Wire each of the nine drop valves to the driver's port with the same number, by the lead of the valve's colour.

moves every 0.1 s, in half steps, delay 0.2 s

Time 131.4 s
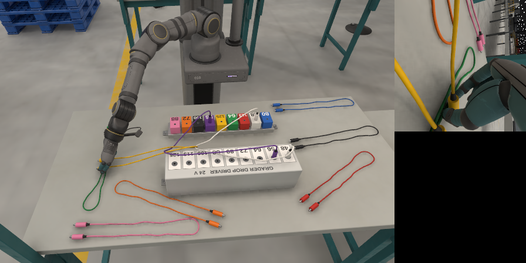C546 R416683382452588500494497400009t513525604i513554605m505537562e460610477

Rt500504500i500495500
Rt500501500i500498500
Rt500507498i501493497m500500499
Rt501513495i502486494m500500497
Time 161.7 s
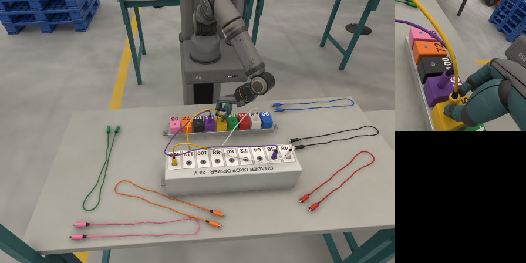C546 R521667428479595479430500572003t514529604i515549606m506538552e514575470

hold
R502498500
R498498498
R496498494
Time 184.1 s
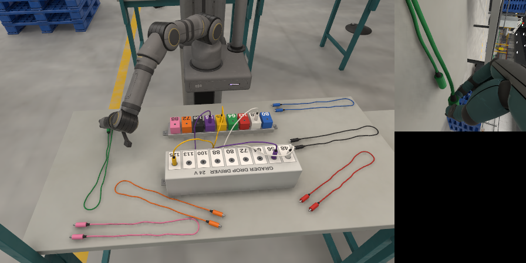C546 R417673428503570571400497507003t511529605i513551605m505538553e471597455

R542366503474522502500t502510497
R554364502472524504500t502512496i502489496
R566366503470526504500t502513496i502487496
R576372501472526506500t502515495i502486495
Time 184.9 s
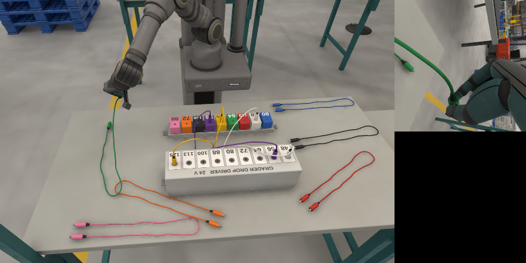C546 R433638428512587548404498529002t511530604i513551605m505538553e479571468

R634440501471526510500
R640456502473526510500
R644470502473526512500
R646480502473526512500
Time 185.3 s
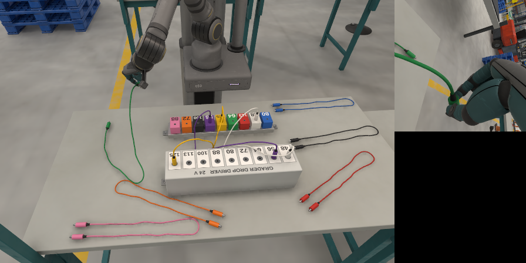C546 R455626428512595530410498543002t511530604i513551605m505538553e491559478

R648490502473526514500
R650500500473526514500
R648508500475526516500
R648516500475526516500
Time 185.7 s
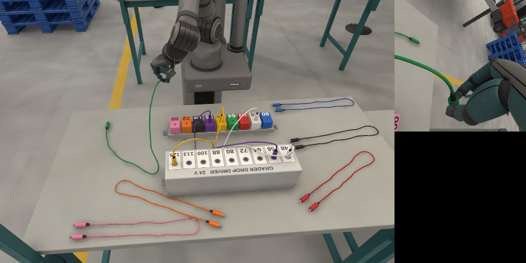C546 R477623428508599515416499555002t511530604i513551605m505538553e500555484

R644528502477526518500
R642538502477526518500
R636554501477526518500
R630568501477526518500
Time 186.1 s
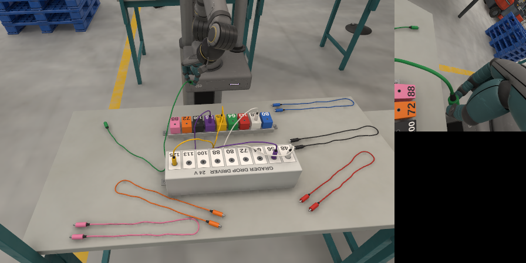C546 R497626427500600502424499564002t511530604i513551605m505538553e504554484

R618584500479526521500t503512496i502487495
R608598501479526521500t503514496i502486495
R596612501480526523500t503516495i503484494
R582618502480524523500t503518493i503483493
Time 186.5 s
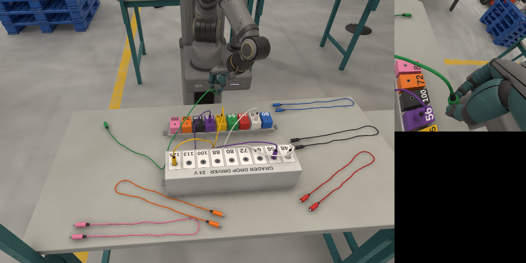C546 R518639427487599490434499575002t512530605i513551605m505538553e509558474

R560608502485518517500
R538590501489512511500
R518558501
Rt502515495i502485494
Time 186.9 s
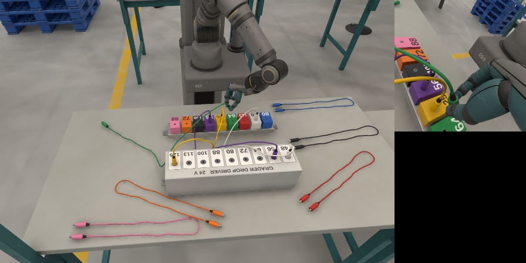C546 R529656426476596484443499582002t512530604i513551605m505538553e515567462

R502512500t502509497i502490497
Rt501507498i501492498
Rt502508498
Ri501491497
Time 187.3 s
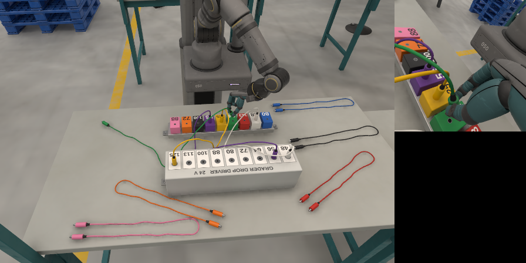C546 R530660427474595483444500583003t511529605i513551605m505538553e516570460

hold
hold
hold
R496498500
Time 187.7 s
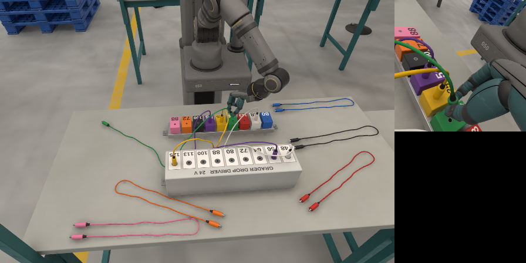C546 R530660427475595483444500583003t512529605i513550605m505538552e516570460

hold
hold
hold
hold
R498504500
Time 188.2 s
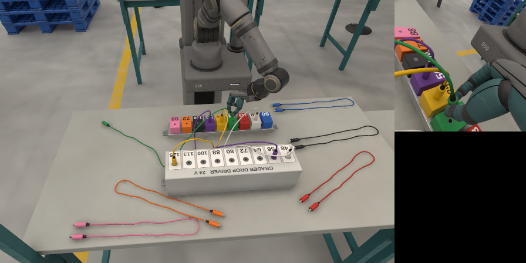C546 R530660427475595483444500583003t512529605i513550605m505538552e516569460

R498508500
R498512500
R498516500
R498520500
R498526500t500509497
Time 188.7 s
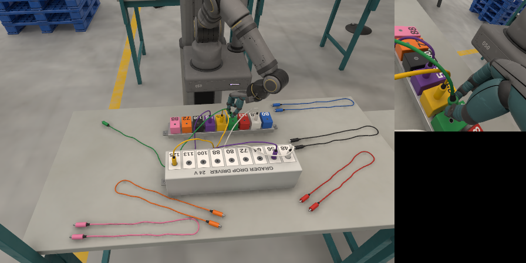C546 R530661427475595483444500583003t512529605i513550605m505538552e516570460

R498524500
R500518500
hold
hold
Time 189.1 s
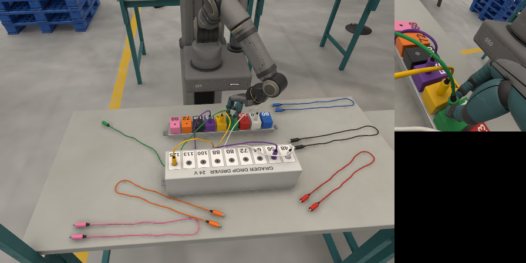C546 R530665427474595483444500583003t511529605i513550605m505538552e517572458

Rt501511497i501490497
Rt502513496i502489496
Rt502515495i502487495
Rt501512496i502489496
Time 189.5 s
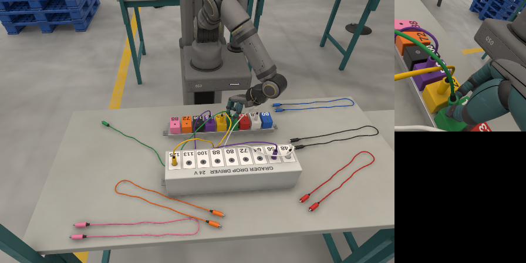C546 R530665427475595483444500583003t511529605i513550605m505538552e517572458

R498500500t501509498i501492498
hold
hold
R500502502t501509497
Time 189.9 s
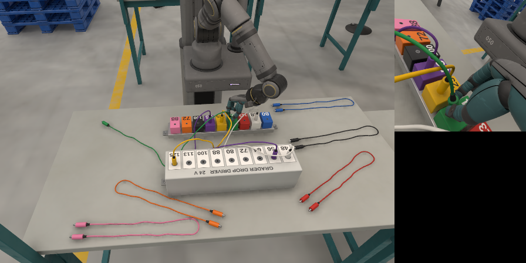C546 R530665427475595483444500583003t511529605i513551605m505538552e517572458

R502502502
R508500507
R511498511t501509497i502490496
R517498513t501511497i502489496
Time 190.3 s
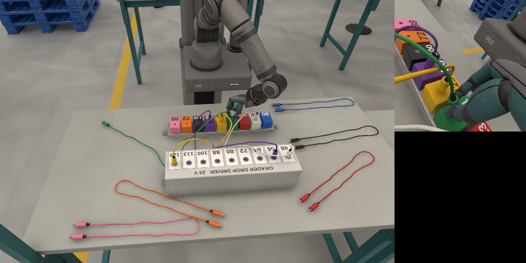C546 R530665427475595483444500583003t511529605i513551606m505538552e517572458

R519498515t501513496i502487495
R517500513t501515495i502487495
R513502511t501517494i502485494
R506500504t502519493i503483493
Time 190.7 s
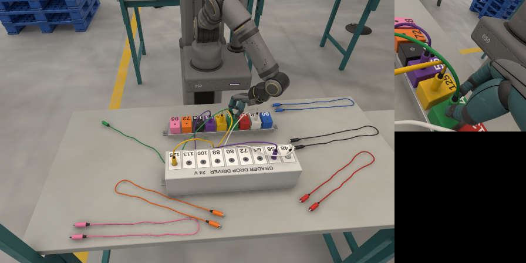C546 R532665429475595483444500583003t512529605i513550605m505538552e518572458

hold
R494498498
R492498495t502516495i502486495
R490498493t502510497i501491497
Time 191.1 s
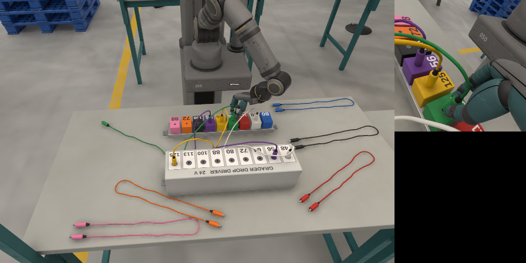C546 R534665430475595483444500583002t511529605i514550605m505538552e518572458

R492500495t502508498i500493498
R494502496
R496506500
R498508500i501492497
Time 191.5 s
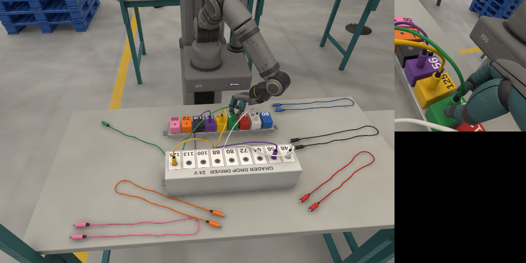C546 R533665429475595483444500583003t511529605i513551605m505538552e518572458

R500508500t501510497i501491497
Rt501512496i502489496
R500506500t501514496i502488496
Rt501515495i502486495
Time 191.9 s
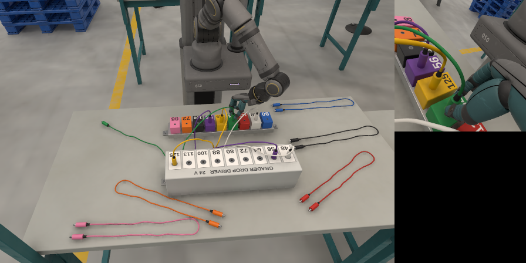C546 R533665429475595483444500583003t512529605i513550605m505538552e518572458

Rt501517494i502484494
Rt501518493i503483493
hold
Rt502521491i504480491
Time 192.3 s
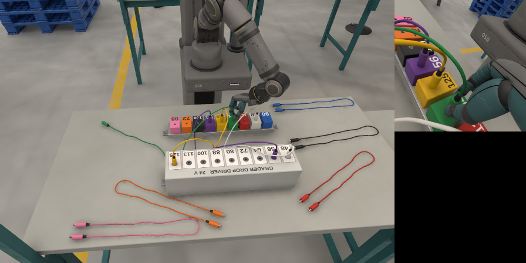C546 R533666429475595483444500583002t512530605i513550605m505538552e518572458

R500506500t503527487i505474486
R500508500t503528486i505473486
R500512500
R500514498i505473486
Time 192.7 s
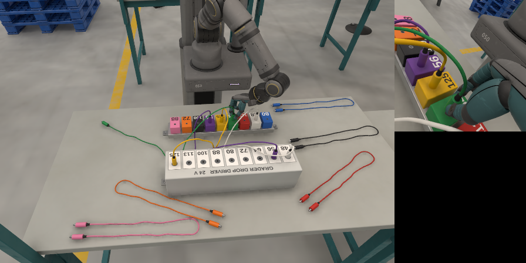C546 R533666429475595483444500583001t512530604i513550605m505538552e518572458

R500516498
R500516498
R500518500
R500518500
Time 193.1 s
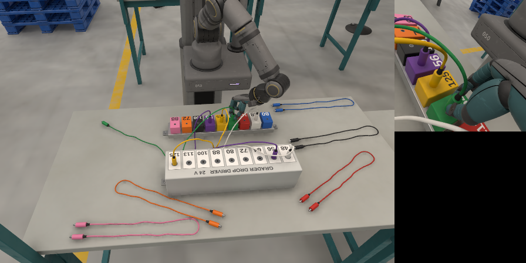C546 R533666429474595483444500583001t512531604i514550605m505538552e518573458

R500514498
hold
hold
hold
R500504500t502515495i502485495
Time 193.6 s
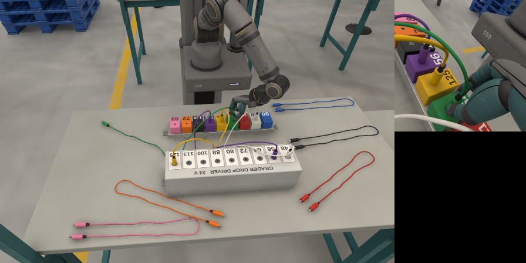C546 R533668429474595483444500583001t512531604i514550605m505538552e518573457

R500498500t500499500i500499500
R500496500i500501500
R500494500t500499500i500501500
R500478502t500499500i500501500
R500458504t500501500i500499500
R489424507502494496500t500493499i500505499m500500502
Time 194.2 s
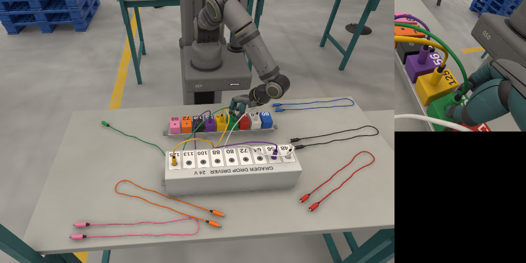C546 R533667429475595483444500583004t512528604i514552605m505538552e518573457

R477396508504486494500t501492500i500507500m500499505
R459382507509474489500i499506500m500498506
R443382506513464485500t501497500i499502500m500499506
R430390503517458483500m500500505
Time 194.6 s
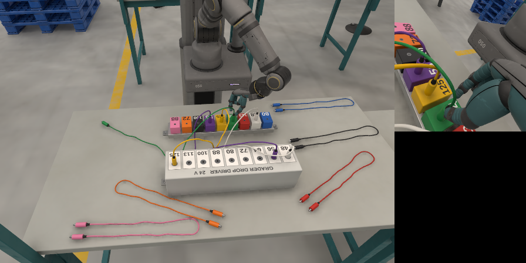C546 R532658430476596483442500581011t512524604i514556605m505537554e516568462

R418398502519456483500
R408408502521456485500
R398420501523454486500m500500501
R388432500523454488500
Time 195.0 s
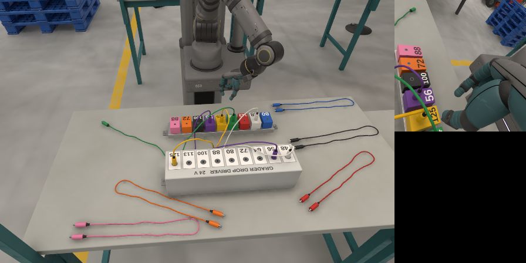C546 R522639431490599487425501566014t513521604i513558605m506536561e510555481

R382444500523454490500
R378456500525454490500
R376466499525454492500
R372474497527454492500
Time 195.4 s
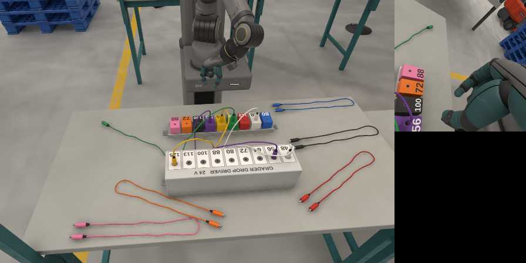C546 R507629431498600496413500549014t513521604i513558605m506536562e509552490

R372480497524454494500
R370488499526454496500
R370492499526454498500
R372498499526454500500
